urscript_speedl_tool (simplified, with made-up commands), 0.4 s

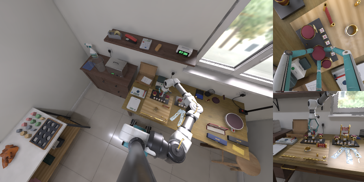R 337 1133 489, 0 100 0, -98 0 -18, 43, tips 0 -28 198, 27 13 199, -22 15 199. Base. Camera 1260, 0 91 42, 100 0 0

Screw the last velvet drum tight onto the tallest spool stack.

speedl(in_tool([0.000, 0.000, 0.000, 0.00, 0.00, 0.00]), a=5)
rq_move(182)
set_thumb([0.000, -0.024, 0.005])
set_index([0.032, 0.012, 0.007])
set_middle([-0.028, 0.023, 0.007])
set_base([0.000, 0.000, 0.000])
